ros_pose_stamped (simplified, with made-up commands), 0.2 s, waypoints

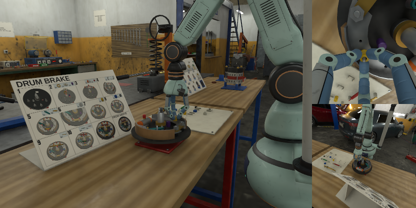R 357 19 86, 0 0 -100, 99 17 0, 10, tips 0 -12 146, 11 6 147, -11 7 146. Base. Camera -9 787 355, 49 -83 -25, -86 -51 -1
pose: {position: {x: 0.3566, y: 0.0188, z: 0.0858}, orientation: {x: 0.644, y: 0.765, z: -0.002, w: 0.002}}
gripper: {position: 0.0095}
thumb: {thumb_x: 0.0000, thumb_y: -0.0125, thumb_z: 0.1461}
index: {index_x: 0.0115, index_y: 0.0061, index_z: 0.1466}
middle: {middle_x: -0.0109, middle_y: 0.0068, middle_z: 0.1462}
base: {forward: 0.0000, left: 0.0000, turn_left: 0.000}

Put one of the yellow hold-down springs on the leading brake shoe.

pose: {position: {x: 0.3566, y: 0.0190, z: 0.0875}, orientation: {x: 0.646, y: 0.764, z: -0.003, w: 0.003}}
gripper: {position: 0.0192}
thumb: {thumb_x: 0.0000, thumb_y: -0.0182, thumb_z: 0.1464}
index: {index_x: 0.0161, index_y: 0.0092, index_z: 0.1470}
middle: {middle_x: -0.0162, middle_y: 0.0098, middle_z: 0.1465}
base: {forward: -0.0004, left: -0.0005, turn_left: 0.000}
